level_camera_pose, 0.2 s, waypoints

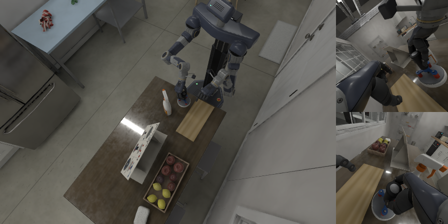R 51 1261 675, 28 93 -23, -65 1 -76, 27, tips 16 24 124, 24 67 125, 7 67 125, -10 43 56, -22 42 50. L 176 1216 628, -32 90 -30, 71 43 55, 47, tips 15 -4 124, 15 -89 126, 7 -44 74, -10 -40 66, -22 -39 60. Base. Camera 1425, -5 92 39, 100 6 0
R513815419528593477435501424027t500500500i500500500m500500500r500500500l500500500 L544804407468590470571543555047t500500500i500500500m500500500r500500500l500500500 B500500500

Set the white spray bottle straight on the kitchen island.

R519816406528593477435501424013t504541482i496480492m499481492 L557808408463591481563540566048t500501500
